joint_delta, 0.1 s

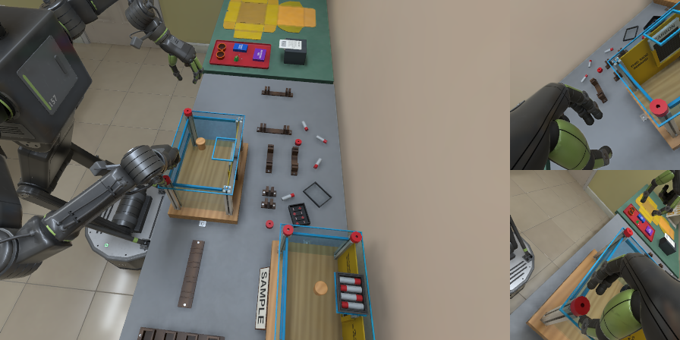R joints 69 53 -60 101 110 -84 -56, 423 -181 238, 0 0 -100, -20 98 0, 37, tips 15 21 125, 24 73 125, 6 73 126, -10 40 66, -21 39 60. L joints 107 61 -99 136 63 -76 77, 412 186 279, 3 -1 -100, -100 6 -3, 38, tips 15 -20 124, 24 -73 125, 6 -73 125, -10 -40 66, -21 -39 60. Torso joints 453. Base. Camera 701 -570 892, -3 55 -83, 100 9 3

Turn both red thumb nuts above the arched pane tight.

R508470499463519441417501t500501500i500500500m500500500r500500500l500500500 L490410505488489413649501t500500500i500500500m500500500r500500500l500500500 B500500500
